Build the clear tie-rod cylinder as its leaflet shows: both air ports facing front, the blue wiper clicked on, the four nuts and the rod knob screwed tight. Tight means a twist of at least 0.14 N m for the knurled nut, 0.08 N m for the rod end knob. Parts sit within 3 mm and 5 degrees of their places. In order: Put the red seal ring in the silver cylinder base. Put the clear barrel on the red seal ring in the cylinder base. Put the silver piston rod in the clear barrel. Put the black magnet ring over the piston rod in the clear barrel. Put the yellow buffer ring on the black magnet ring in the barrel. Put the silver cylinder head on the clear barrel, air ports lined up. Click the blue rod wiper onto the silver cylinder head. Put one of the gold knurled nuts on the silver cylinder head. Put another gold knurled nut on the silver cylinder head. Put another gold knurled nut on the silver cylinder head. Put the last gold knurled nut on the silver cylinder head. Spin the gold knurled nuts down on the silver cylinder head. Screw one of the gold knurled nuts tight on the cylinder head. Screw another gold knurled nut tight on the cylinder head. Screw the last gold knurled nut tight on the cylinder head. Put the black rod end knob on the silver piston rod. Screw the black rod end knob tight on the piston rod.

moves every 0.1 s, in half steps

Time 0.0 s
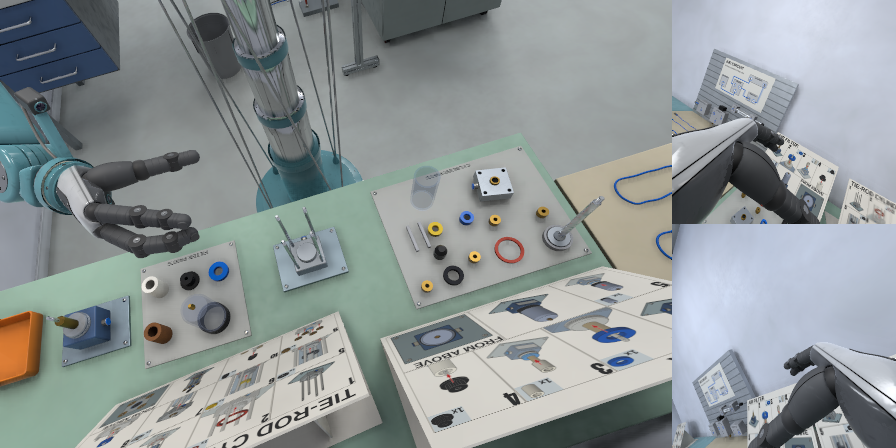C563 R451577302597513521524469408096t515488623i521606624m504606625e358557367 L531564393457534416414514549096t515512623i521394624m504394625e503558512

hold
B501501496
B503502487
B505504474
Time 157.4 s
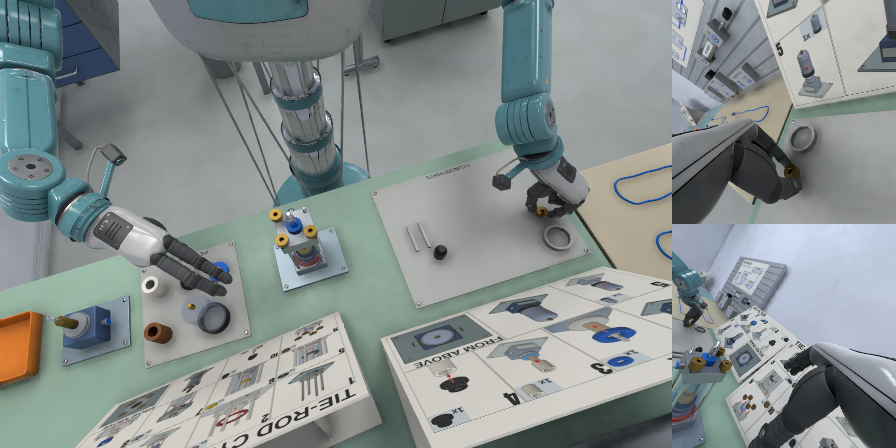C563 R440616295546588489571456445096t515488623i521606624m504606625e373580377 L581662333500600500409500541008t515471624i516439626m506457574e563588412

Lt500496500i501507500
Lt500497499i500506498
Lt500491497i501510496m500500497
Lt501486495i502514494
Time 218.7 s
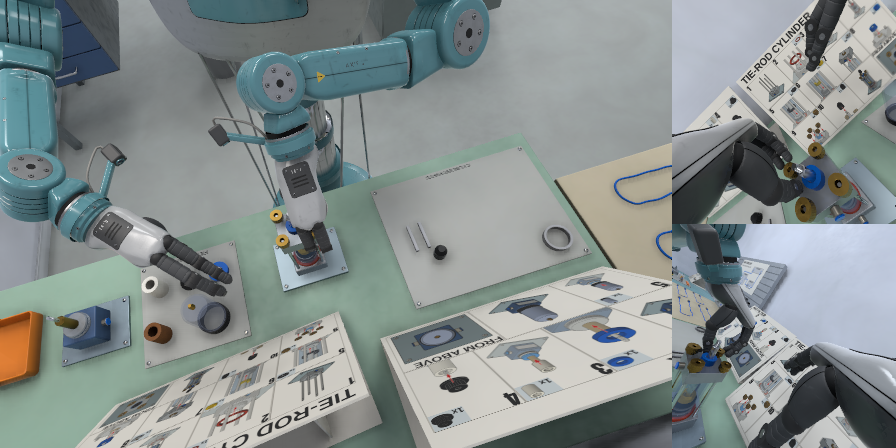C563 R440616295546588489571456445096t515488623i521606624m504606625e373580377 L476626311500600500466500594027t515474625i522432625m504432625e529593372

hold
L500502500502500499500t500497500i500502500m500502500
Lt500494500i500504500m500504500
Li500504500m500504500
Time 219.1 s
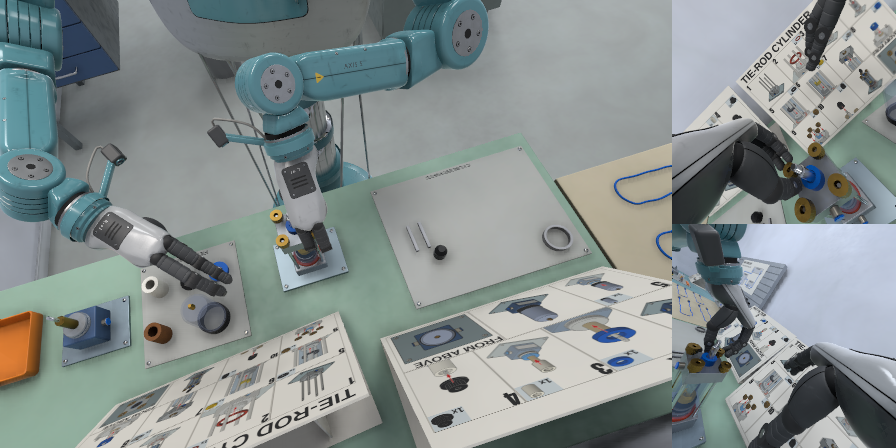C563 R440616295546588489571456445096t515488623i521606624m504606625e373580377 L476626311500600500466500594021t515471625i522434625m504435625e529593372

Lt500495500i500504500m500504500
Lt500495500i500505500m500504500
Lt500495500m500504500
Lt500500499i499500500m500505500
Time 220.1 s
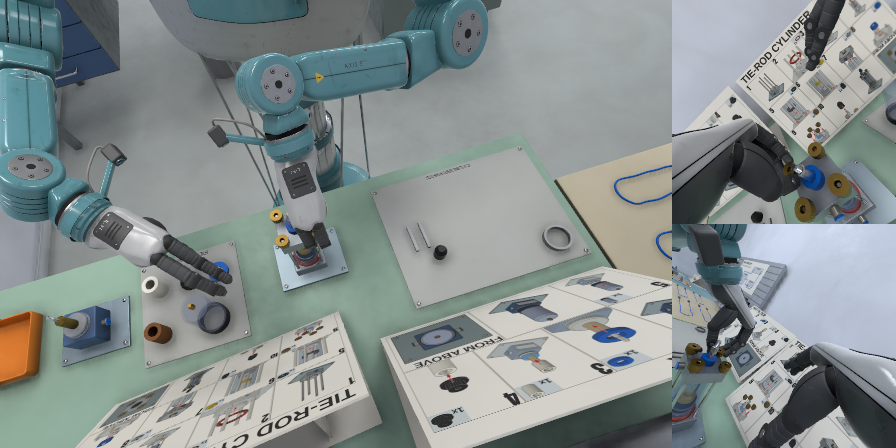C563 R440616295546588489571456445096t515488623i521606624m504606625e373580377 L476626311500600500466500594011t515467624i521438625m504443625e529593372

Lt501483494i500511496m500505497
Lt502481493i499513496m500506497
hold
L500498500500508500500t502481493i499514496
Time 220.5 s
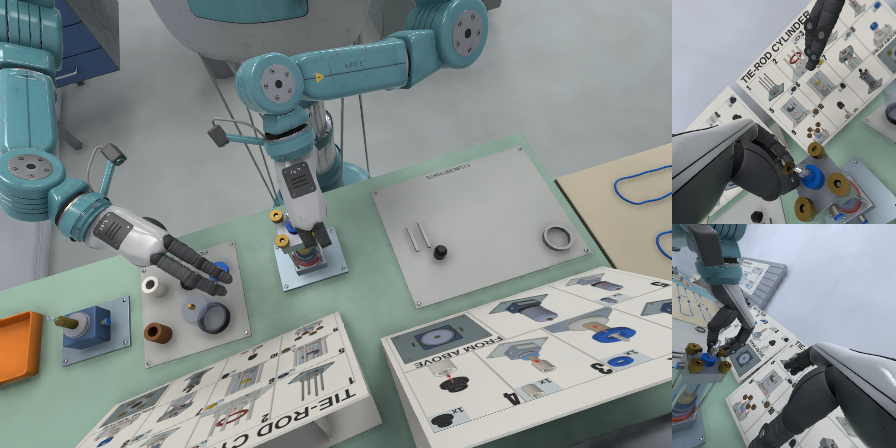C563 R440616295546588489571456445096t515488623i521606624m504606625e373580377 L476626312500600500466500594009t515466624i521438625m504444624e529593372

L502498499500524500500
L502498499500536500500
L500500500500540500500t502479492i499515494
L499500498500540500500t503476491i499517493m501505498
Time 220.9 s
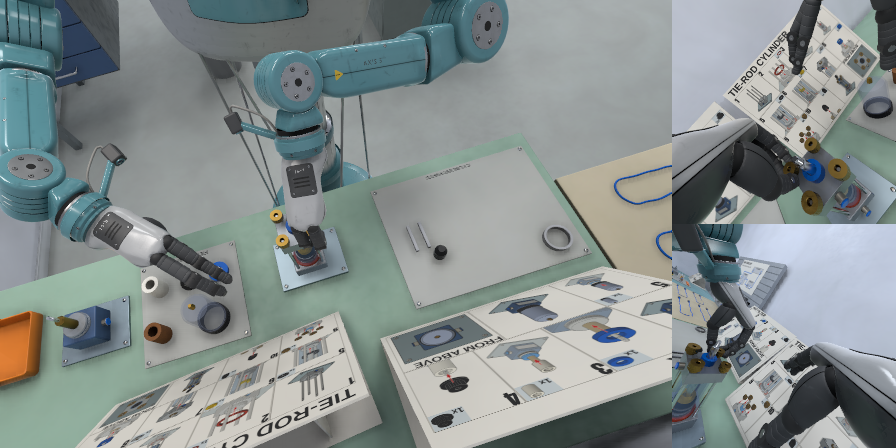C563 R440616295546588489571456445096t515488623i521606624m504606625e373580377 L476626311501600500490500600009t515466624i521438625m504445624e535592372

L499500498500542500500t503474489i499519492m501506497
L499498498501542502500t503480493i499514495m501503499
L499498498501540502500t503481493
L499500498501540502500e538476490
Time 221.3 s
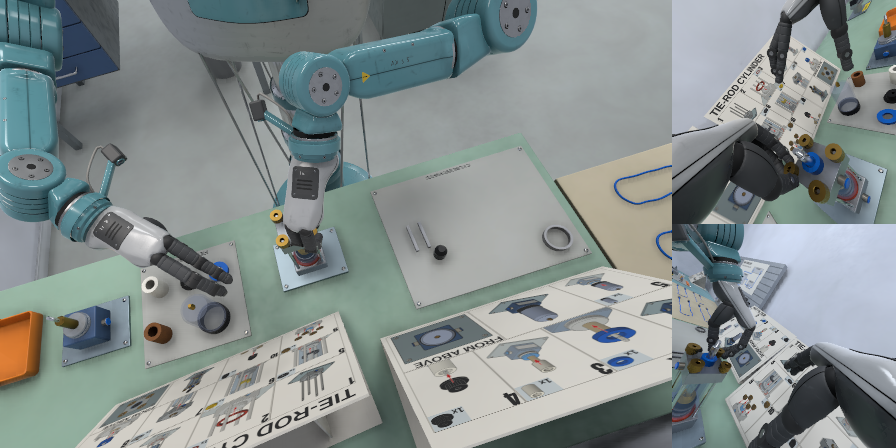C563 R440616295546588489571456445096t515488623i521606624m504606625e373580377 L476626311501600500520500598009t514466624i521439625m504445624e543588371

L497500499500540500500t504480493
L497500499500540500500
L497500499500540500500t504479492
L497498499501540502500t504476490i499516494m500504498
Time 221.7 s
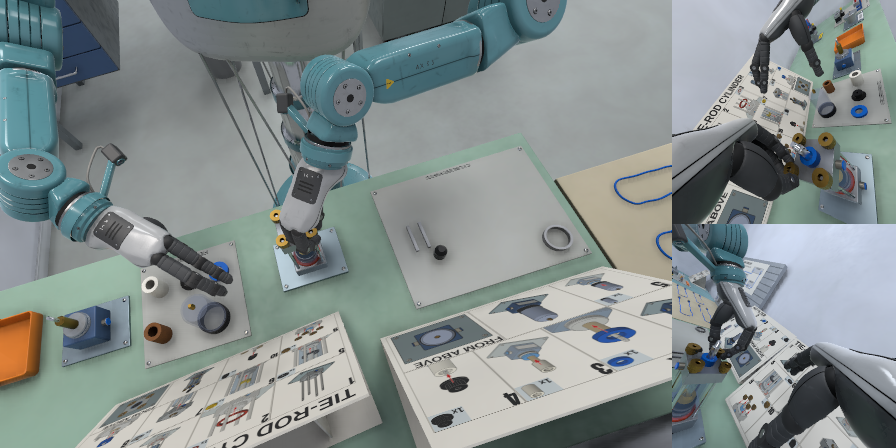C563 R440616295546588489571456445096t515488623i521606624m504606625e373580377 L476626311501600500547500588009t514466624i521439625m504445624e550583369

L497498499501540502500t505473489i499518493m500505498
L498500501501540502500t505472488i499519492m500506497
L497500499500542500500i498519492
L497498499500532500500t505475490i498517493m501504498
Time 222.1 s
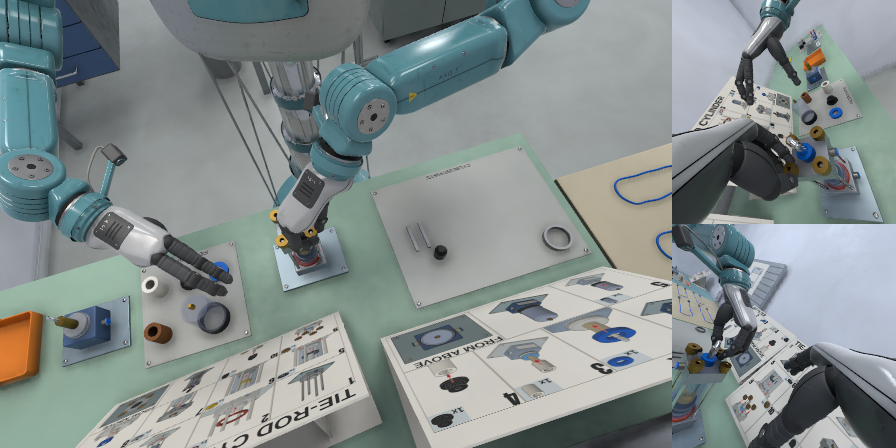C563 R440616295546588489571456445096t515488623i521606624m504606625e373580377 L476626311501600500570500571007t513465624i522439625m504447624e554579367

L497498499500516500500t506480492i498515494m501502499
Lt506476490i498517493
Lt506473488i498518492m500504498
Lt506472488i498519492
Lt505479492i499515495m500503499
Lt502493498i499505499m500501500
Lt500501500i500499500m500499500
Lt500501500i500499500m500498500
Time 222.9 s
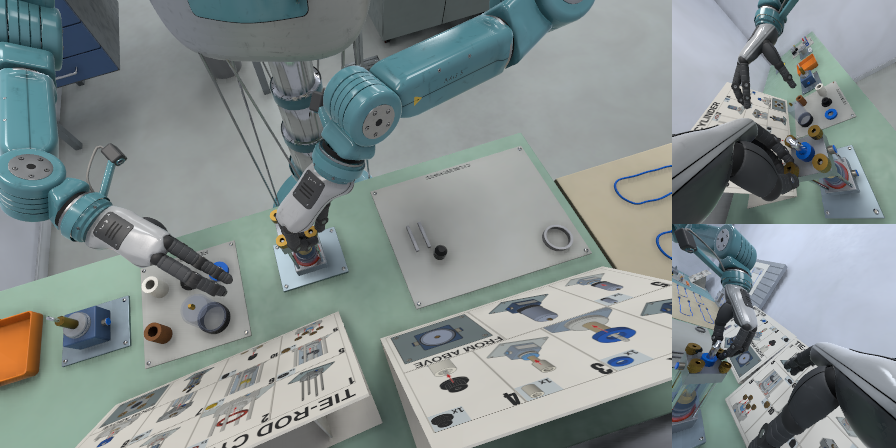C563 R440616295546588489571456445096t515488623i521606624m504606625e373580377 L476626311500600500573500568010t514467624i521438626m504446624e555577366

Lt500502500i500498500m501498500
Li500498500m501497500
Lt501505500i500495500m500491500
Lt501507500i500495500m500487501
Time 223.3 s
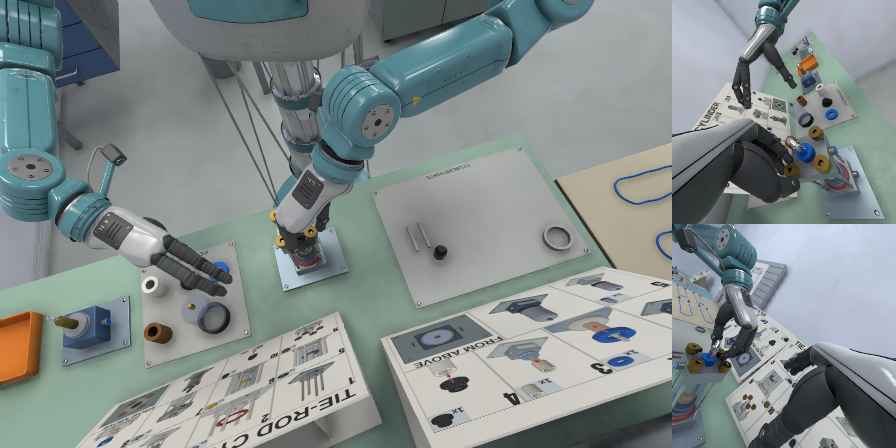C563 R440616295546588489571456445096t515488623i521606624m504606625e373580377 L476626310500600500573500568016t514470624i521435626m505442624e555577366

Li500497500m500488501
Lt501503500m500495501
L501502502500498500500t501500500
L501502502500488500500
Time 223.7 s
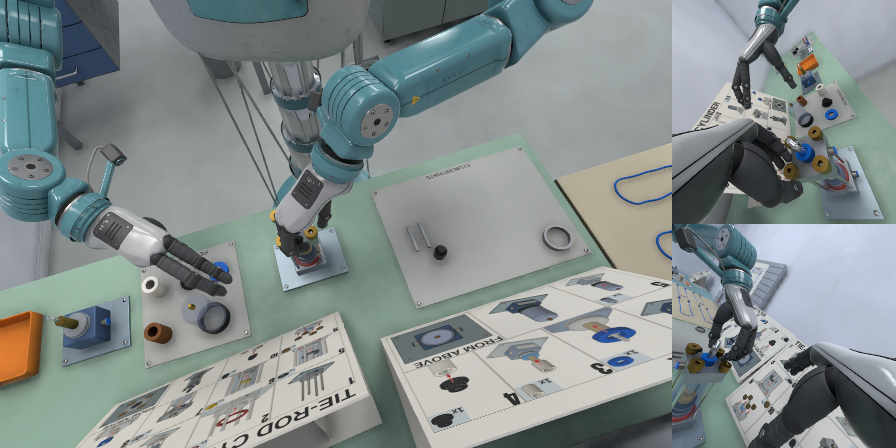C563 R440616295546588489571456445096t515488623i521606624m504606625e373580377 L476626311500600500573500568028t515475624i521432626m505431625e555577366

L500500500500474500500t500499500
L500500500500456500500
L500500500500442500500
L499500503500432500500
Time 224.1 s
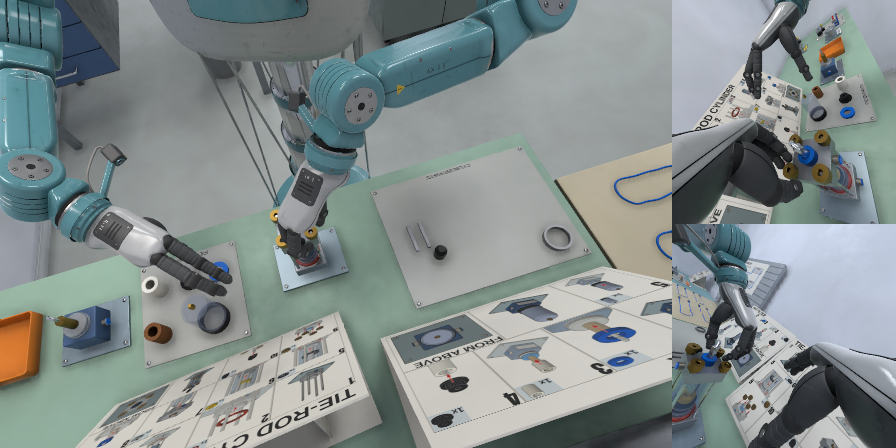C563 R440616295546588489571456445096t515488623i521606624m504606625e373580377 L476626311500600500551500586027t515474624i521432626m505432625e551582369

L501500502499428498500e451536513
L500500500499426498500
L500500500499426498500
L500500500500430500500
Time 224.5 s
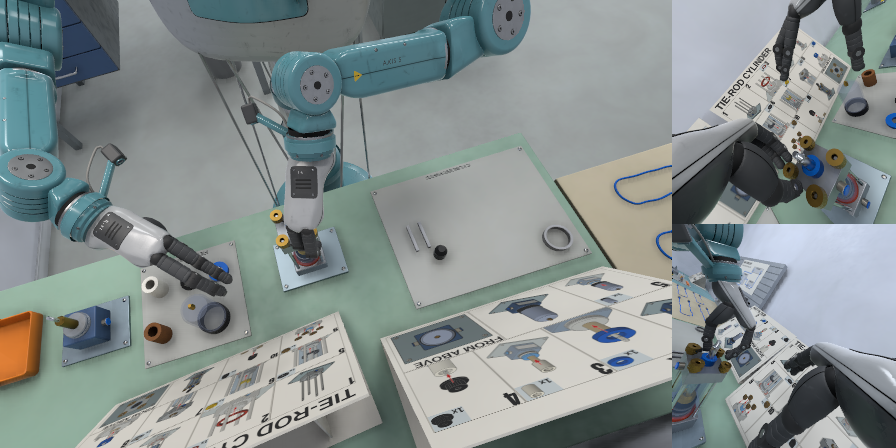C563 R440616295546588489571456445096t515488623i521606624m504606625e373580377 L476626311500600500501500600027t515474624i521432626m505432625e540590372

L501500502499438498500
L501500502499456498500
L500500500499472498500
L500500500
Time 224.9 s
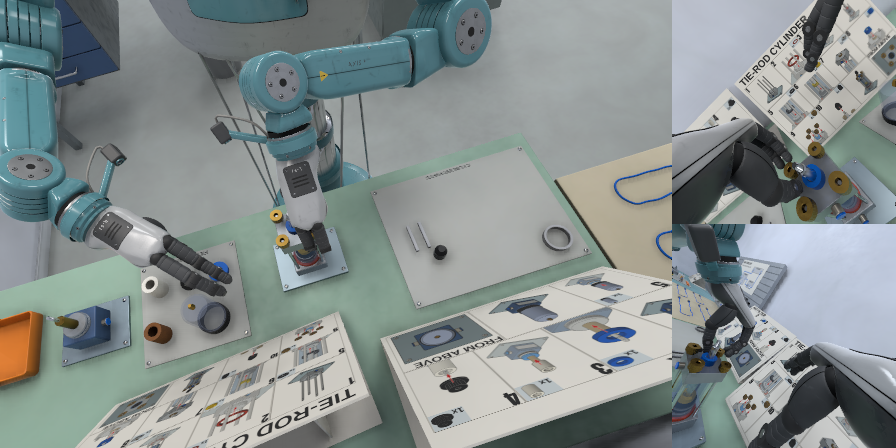C563 R440616295546588489571456445096t515488623i521606624m504606625e373580377 L476626311500600500467500594027t515474624i521432626m505432625e530593373

L500500500500496500500
L500500500
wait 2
Lt500495500i500506500m500505500
hold
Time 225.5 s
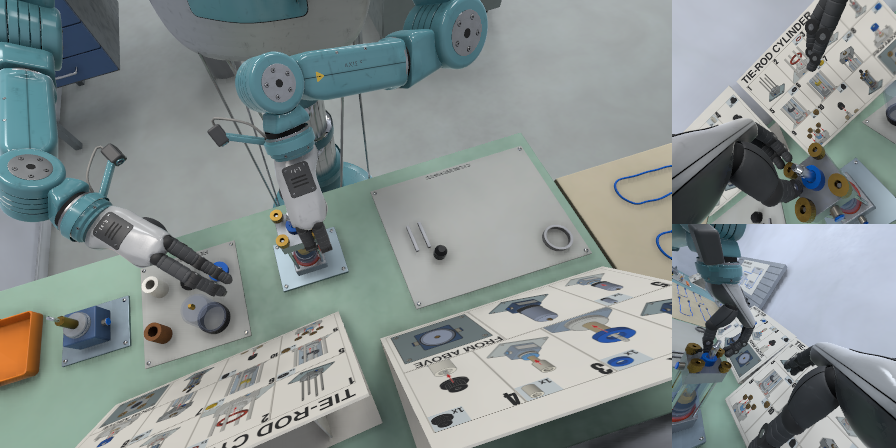C563 R440616295546588489571456445096t515488623i521606624m504606625e373580377 L476626311500600500466500594025t515473624i521433626m505433625e529593373

Li500506500m500505500
Lt500496500i500506500m500505500
Lt500496500i500501500m500505500
Lt500501500m500505500
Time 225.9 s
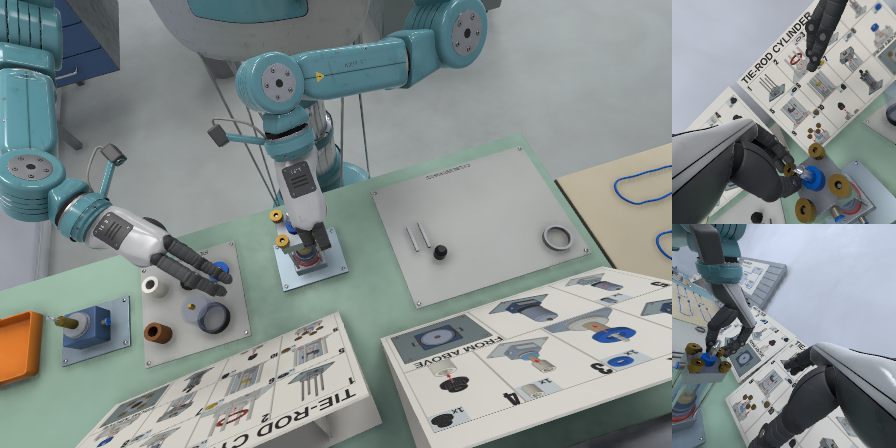C563 R440616295546588489571456445096t515488623i521606624m504606625e373580377 L476626311500600500466500594015t515469625i521438626m505440625e529593372

Li500500499m500505500
Lm500505500
Lm500503500
Lt501489497i499508498m500503498
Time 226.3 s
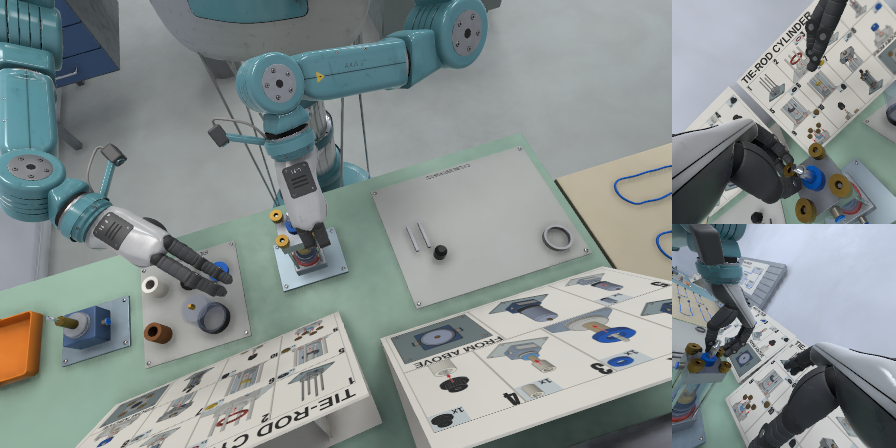C563 R440616295546588489571456445096t515488623i521606624m504606625e373580377 L476626311500600500466500594015t515470624i521437626m505444626e529593372

Lt501482495i499513496m500504497
Lt501486496i499510497
Lt501485495i499512496
Lt502482494i499514495m500505497
Lt502481493i499515495m500506497
L500500500500502500500
L500498500500516500500
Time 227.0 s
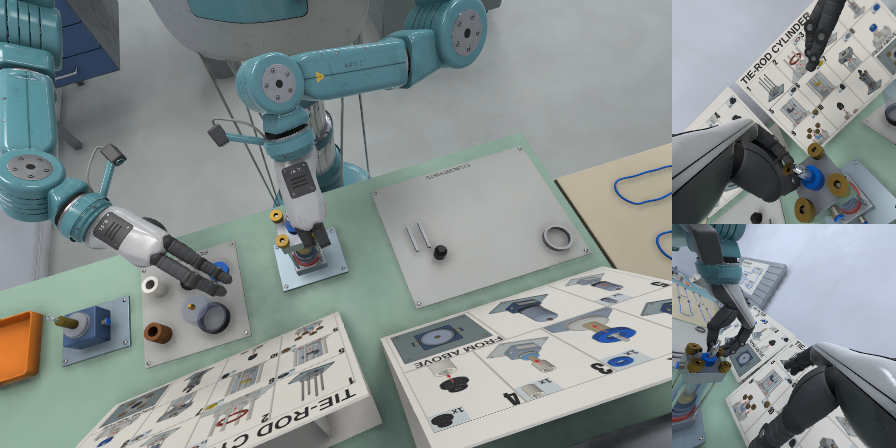C563 R440616295546588489571456445096t515488623i521606624m504606625e373580377 L476626311500600500467500594010t516467624i521439625m504445625e529593373

L500498500500532500500e535490494
L502498499500540500500
L502500499500540500500
L502500499500540500500t501479492i500517493
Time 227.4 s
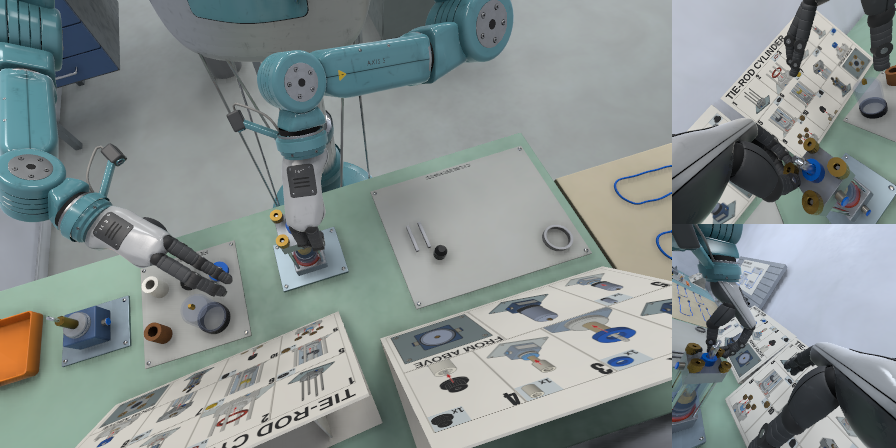C563 R440616295546588489571456445096t515488623i521606624m504606625e373580377 L476626311500600500494500600010t516467624i521439626m504445624e537591372

L502500499500540500500t501476491i500519493m501506497
L502500499500540500500t501474489i499520492m501507497
L502500499500540500500
L500500500500542500500
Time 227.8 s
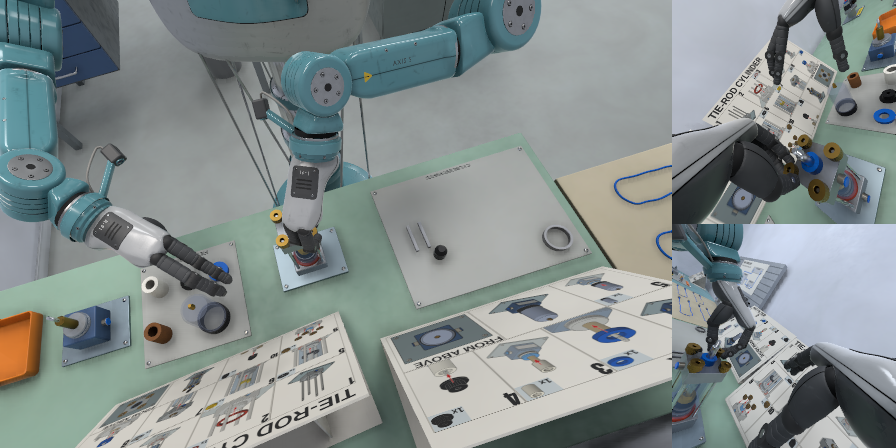C563 R440616295546588489571456445096t515488623i521606624m504606625e373580377 L476626311501600500523500597009t516466624i522439625m504445625e544588371

L500498500500542500500
L500498500501540502500
L499500498503540501500t501481493i499515494m500506497
L499500498502540499500t500482494i499514495m500505498e527470482
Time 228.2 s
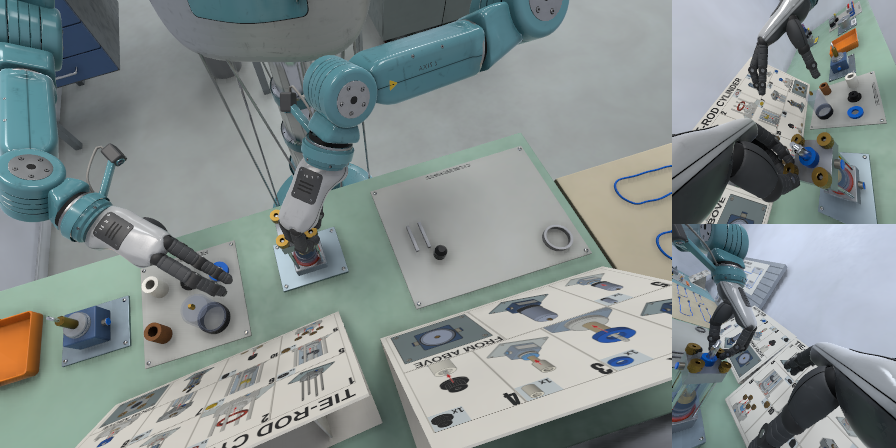C563 R440616295546588489571456445096t515488623i521606624m504606625e373580377 L476626311501600500551500586009t515466624i522440625m504445625e551583369

L500500500500540500500
L500500500500540500500
L500500500500538500500
L500500500500524500500
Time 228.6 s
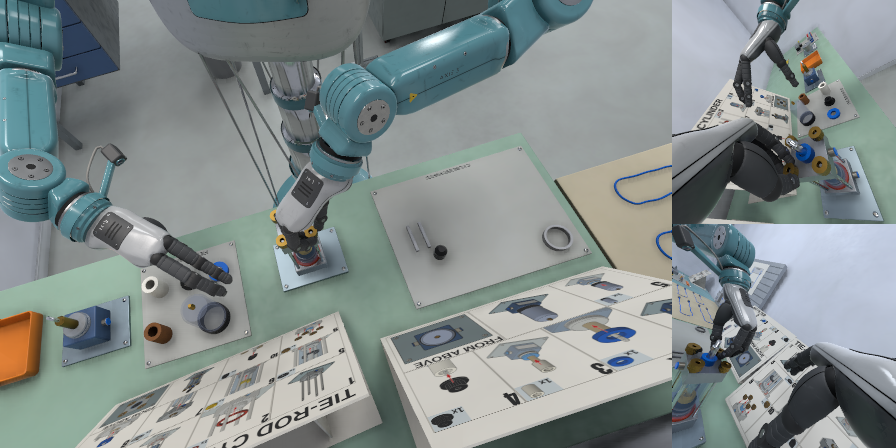C563 R440616295546588489571456445096t515488623i521606624m504606625e373580377 L476626311501600500572500569009t515467624i522440625m504445625e555578366

hold
hold
L500500500501500502500t501486495i499511496m501504498
Lt500495499i499504499m500501500
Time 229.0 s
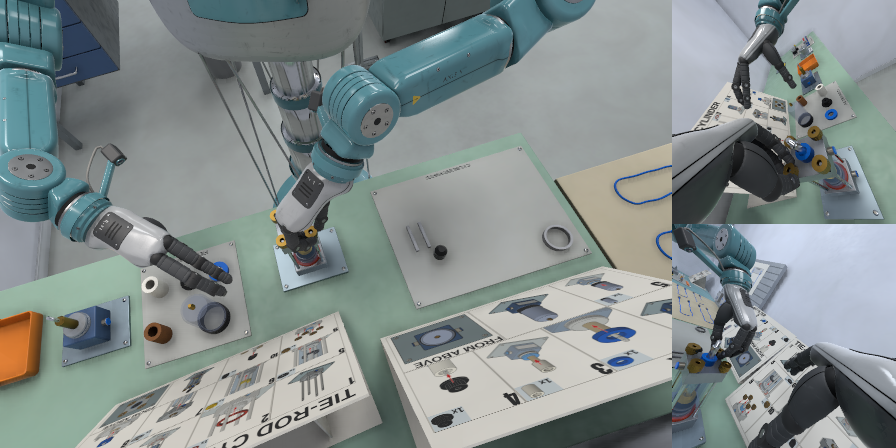C563 R440616295546588489571456445096t515488623i521606624m504606625e373580377 L476626311500600500573500568010t515467624i522439625m504444625e555577366

Lt500501500i500499500m500499500
Lt500501500i500499500m500499500
L500500500t500501500i500498500m500498500
Lt500502500i500498500m500497500
Lt500505500i500495500m500492500
Lt500507500i499494500m500488500
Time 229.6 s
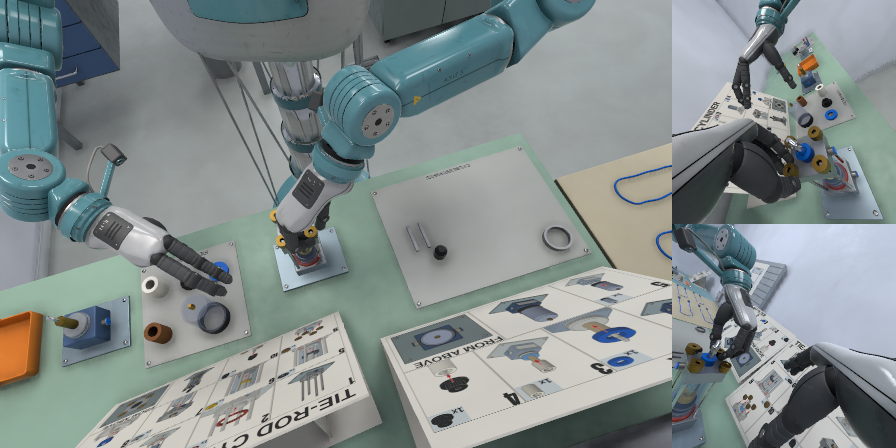C563 R440616295546588489571456445096t515488623i521606624m504606625e373580377 L476626311500600500573500568018t515470624i522435626m504440625e555577366

Lt500504500i499496500m500491500
Li499499500m500496500
L500500500500498500500
L500500500500488500500
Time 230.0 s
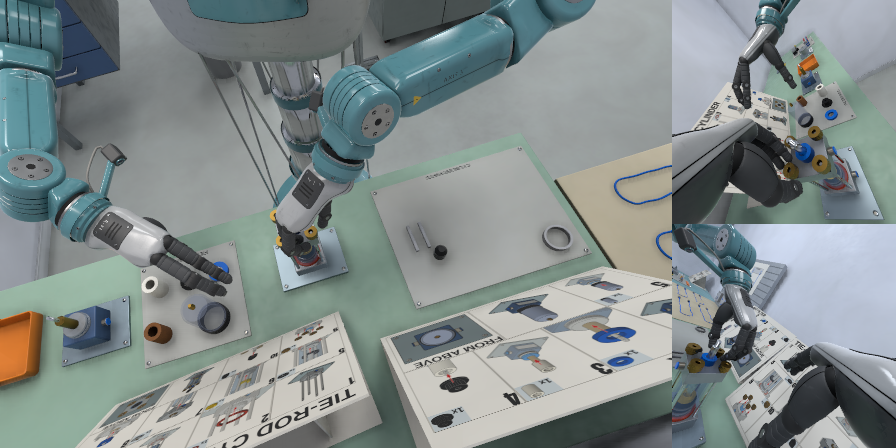C563 R440616295546588489571456445096t515488623i521606624m504606625e373580377 L476626311500600500573500569028t515475624i521432626m504432625e555577366

L500500500500476500500
L498500501500458500500
L498500501500442500500
L498500501499430498500
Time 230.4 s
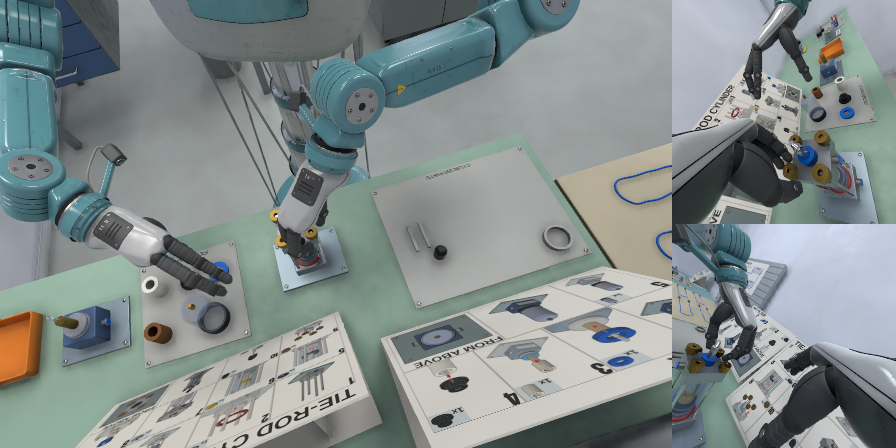C563 R440616295546588489571456445096t515488623i521606624m504606625e373580377 L476626311500600500551500586028t515475624i521432626m504432625e552582369

L501500502499426498500
L501500502499426498500
L501500502499428498500
L500500500499432498500e435524504
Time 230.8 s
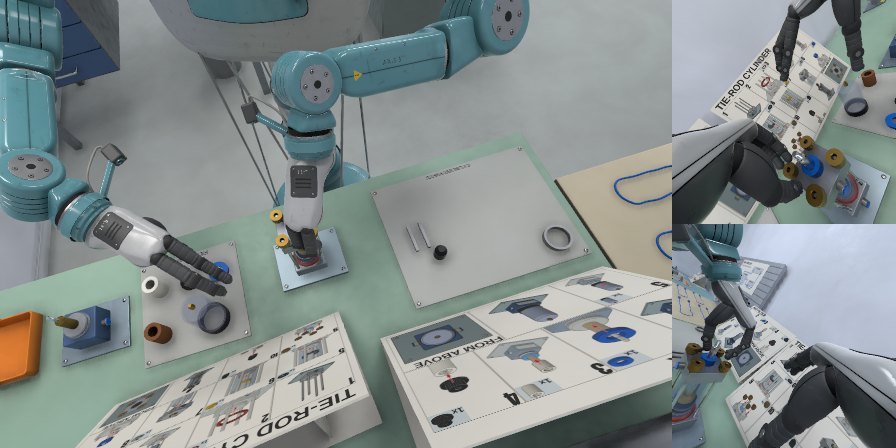C563 R440616295546588489571456445096t515488623i521606624m504606625e373580377 L476626311500600500501500600028t515475624i521432626m504432625e539590372

L500500500500438500500
L500500500500454500500
L501502502499472498500
L500502500499486498500
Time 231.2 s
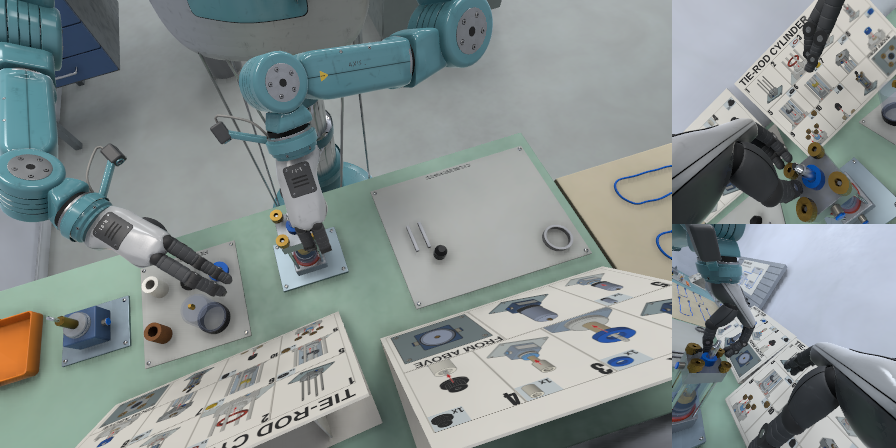C563 R440616295546588489571456445096t515488623i521606624m504606625e373580377 L476626311500600500467500595028t515475624i521432626m504432625e530593372

hold
L500500500
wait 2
Lt500494500i500506500m500505500
hold
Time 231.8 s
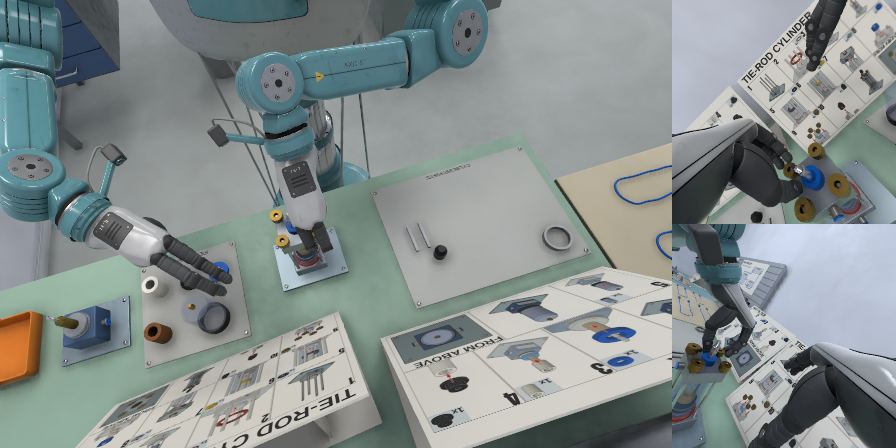C563 R440616295546588489571456445096t515488623i521606624m504606625e373580377 L476626311500600500465500594026t515474624i521433626m504433625e529593372

Li500507500m500505500
Lt500496500i500507500m500505500
Lt500496500i500502499m500505500
Lt500498500m500505500
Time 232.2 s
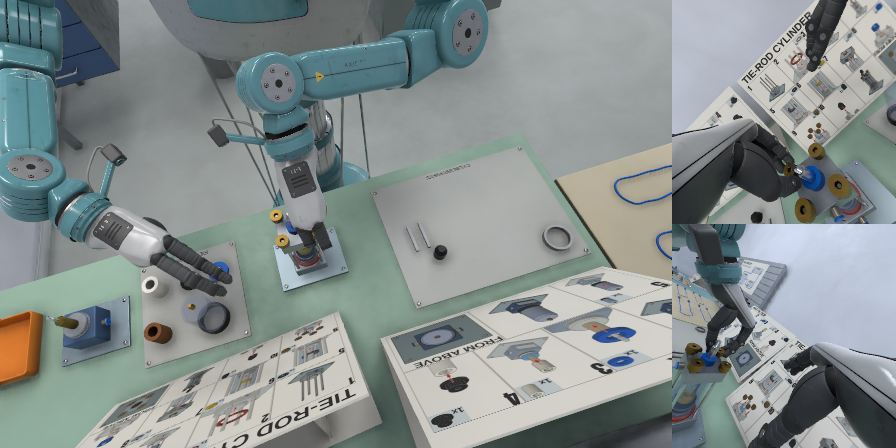C563 R440616295546588489571456445096t515488623i521606624m504606625e373580377 L476626311500600500465500594014t515468625i521438626m504440625e529593372

Lt500501500i500500499m500505500
Lm500505500
Lt501494499i500504499m500501499
Lt502483495i499511497m501504497
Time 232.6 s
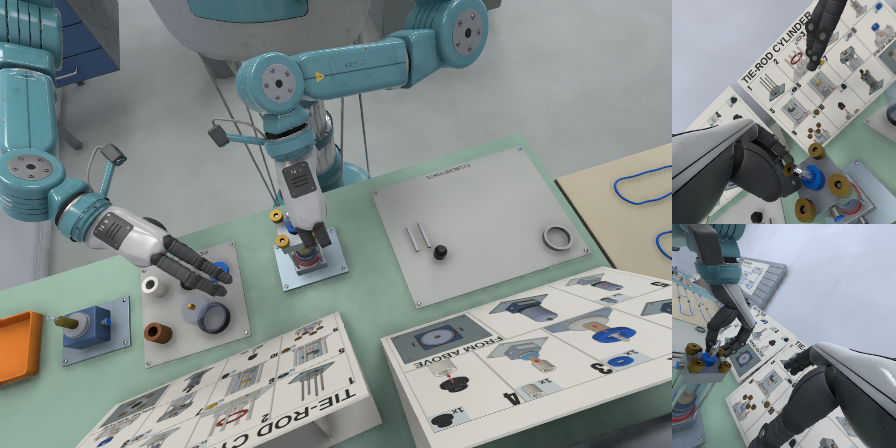C563 R440616295546588489571456445096t515488623i521606624m504606625e373580377 L476626311500600500465500594013t515469625i521438626m504444626e529593372

Lt503477492i499515495m501506496
Lt502479492
Li499515494m500507497
Lt503480492
Lt503479492i499516494
Lt503478492m500504498
Li499517494
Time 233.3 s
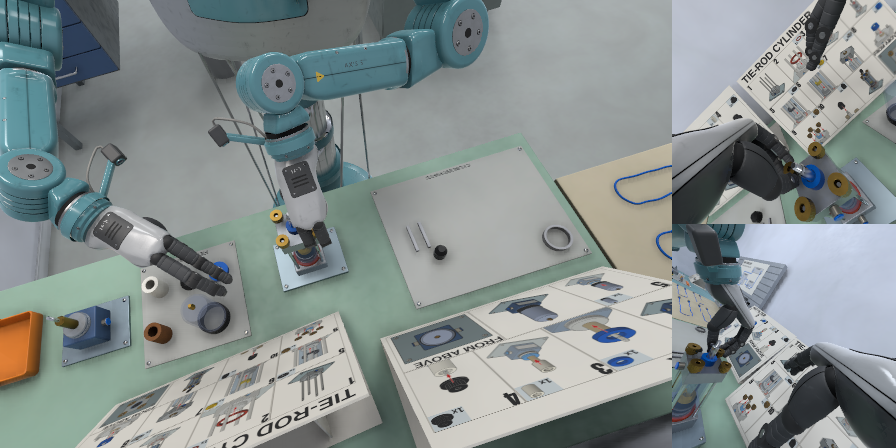C563 R440616295546588489571456445096t515488623i521606624m504606625e373580377 L476626312500600500465500594008t515465624i521439625m504446624e529593372

L499498498500510500500t503477491
L499500498500524500500t503476490i499518493m501504498
L499500498500536500500t504474489i499520492m501505498
L499500498500542500500t504472488
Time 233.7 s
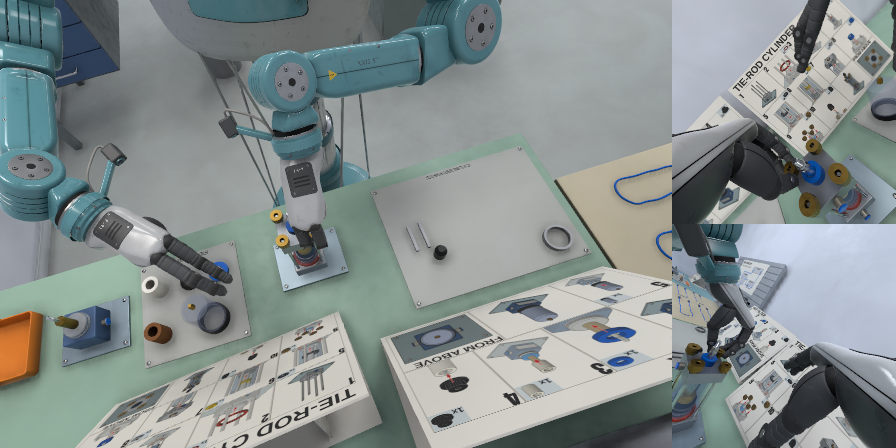C563 R440616295546588489571456445096t515488623i521606624m504606625e373580377 L476626312500600500483500598007t514465624i523439626m504446624e533592372

L499498498500542500500i497520491
L497498499500542500500t505472488e542480490
L496500497500542500500i497521491
L499498498501542502500
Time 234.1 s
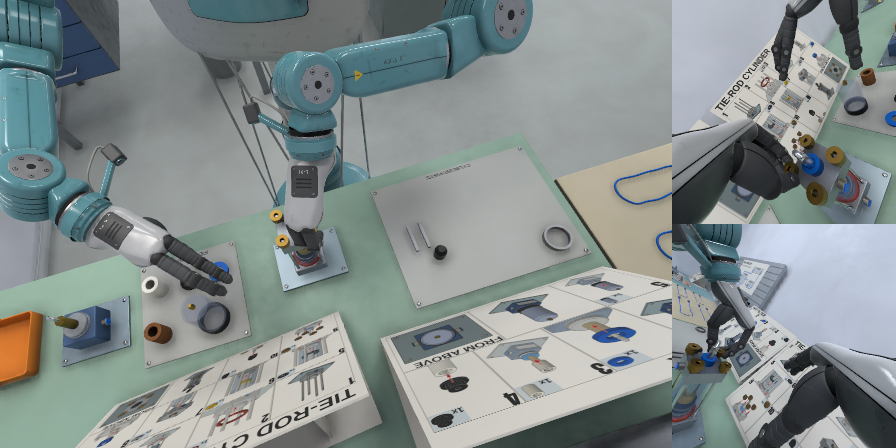C563 R440616295546588489571456445096t515488623i521606624m504606625e373580377 L477626311501600500512500599007t516465624i520438625m504448623e542589371

L497498499501542502500
L497500499500542500500
L497498499500540500500m500502499
L495498498501540502500
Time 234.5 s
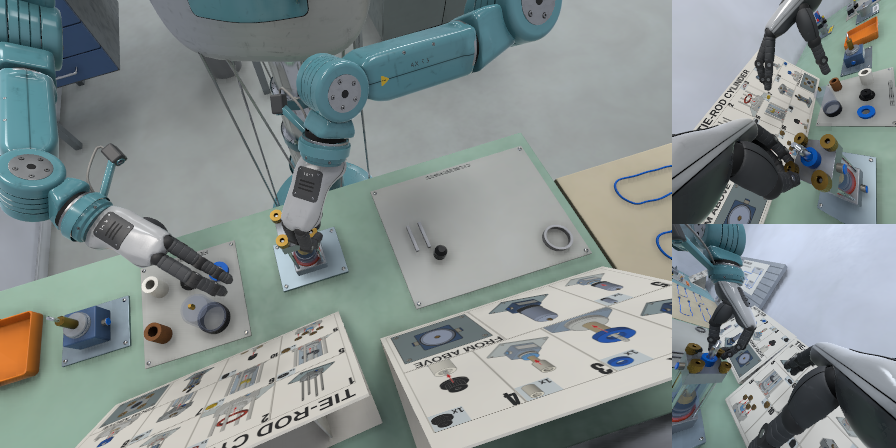C563 R440616295546588489571456445096t515488623i521606624m504606625e373580377 L477626311501600500540500592007t517465624i521438626m504448623e549584370

L495498498501542502500
L496498500500542500500
L496498500500542500500t501472487m501500500
L496498500500542500500
